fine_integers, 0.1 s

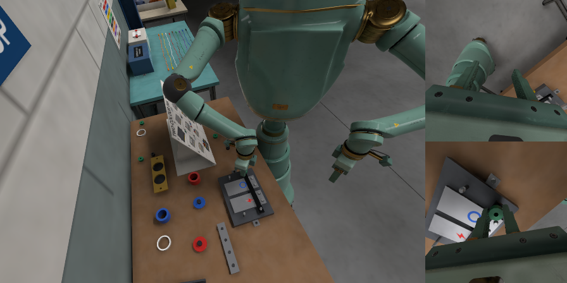R 334 -113 54, 0 0 -100, -98 19 0, 26. L 337 225 142, -1 0 -100, 84 -54 0, 66. Base. Camera 802 -66 806, -61 -23 -76, -24 97 -10
33442,-11255,5425,-19956,24262,15,2572,33722,22498,14229,-27540,-15085,78,6569,0,0,0

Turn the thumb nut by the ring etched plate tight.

33476,-11251,5391,-14233,28008,16,0,33733,22503,14222,-27538,-15085,77,6569,-1,-2,-1
